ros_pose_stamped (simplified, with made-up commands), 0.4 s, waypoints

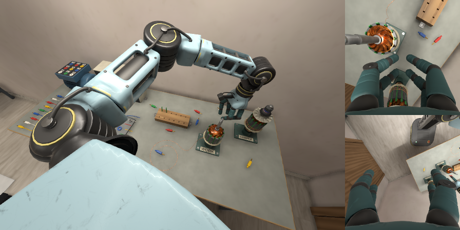R 273 -390 589, 0 0 -100, 0 100 0, 112, tips 19 -66 131, 19 66 131, -19 66 131, -19 -66 131. L 512 95 188, -11 9 -99, 64 77 -1, 14, tips 18 15 131, 19 -15 131, -19 -15 131, -19 15 131. Base. Head 42 54. Camera 107 47 645, 43 40 -81, 67 -74 0
right_pose: {position: {x: 0.2730, y: -0.3898, z: 0.5888}, orientation: {x: 0.001, y: -1.000, z: -0.002, w: 0.001}}
right_gripper: {position: 0.1117}
right_thumb: {thumb_x: 0.0186, thumb_y: -0.0658, thumb_z: 0.1312}
right_index: {index_x: 0.0186, index_y: 0.0657, index_z: 0.1312}
right_middle: {middle_x: -0.0186, middle_y: 0.0657, middle_z: 0.1312}
right_ring: {ring_x: -0.0186, ring_y: -0.0657, ring_z: 0.1312}
left_pose: {position: {x: 0.5116, y: 0.0947, z: 0.1879}, orientation: {x: -0.341, y: -0.937, z: -0.021, w: 0.067}}
left_gripper: {position: 0.0139}
left_thumb: {thumb_x: 0.0185, thumb_y: 0.0150, thumb_z: 0.1310}
left_index: {index_x: 0.0186, index_y: -0.0150, index_z: 0.1311}
left_middle: {middle_x: -0.0186, middle_y: -0.0150, middle_z: 0.1311}
left_ring: {ring_x: -0.0186, ring_y: 0.0150, ring_z: 0.1314}
base: {forward: 0.0000, left: 0.0000, turn_left: 0.000}
head: {pan: 0.735, tilt: 0.943}

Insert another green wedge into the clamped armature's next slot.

right_pose: {position: {x: 0.2727, y: -0.3883, z: 0.5893}, orientation: {x: 0.001, y: -1.000, z: -0.001, w: 0.001}}
left_pose: {position: {x: 0.4987, y: 0.2424, z: 0.1472}, orientation: {x: -0.448, y: -0.892, z: -0.029, w: 0.057}}
left_gripper: {position: 0.0148}
left_thumb: {thumb_x: 0.0185, thumb_y: 0.0151, thumb_z: 0.1310}
left_index: {index_x: 0.0186, index_y: -0.0153, index_z: 0.1312}
left_middle: {middle_x: -0.0186, middle_y: -0.0146, middle_z: 0.1312}
left_ring: {ring_x: -0.0186, ring_y: 0.0149, ring_z: 0.1314}
base: {forward: 0.0000, left: -0.0001, turn_left: 0.000}
head: {pan: 0.733, tilt: 0.942}
